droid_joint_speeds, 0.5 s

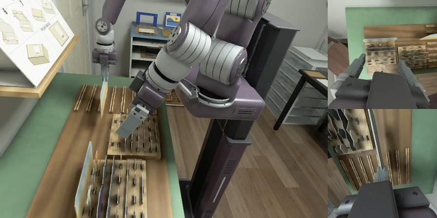R joints -4 24 37 96 12 24 -97, 419 -144 191, 0 9 -100, 100 0 0, 1. L joints 47 -13 28 134 54 29 -109, 302 318 342, 44 -11 -89, -24 -97 0, 94. Torso joints 849. Base. Camera 304 736 675, -15 -80 -58, -99 9 13

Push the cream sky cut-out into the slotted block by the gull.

[-0.62, -0.02, 0.04, 0.10, 0.08, -0.17, 0.53, 1.00, 0.00, 0.00, 0.00, 0.00, 0.00, 0.00, 0.00, 0.00, 0.000, 0.000, 0.000, 0.000]
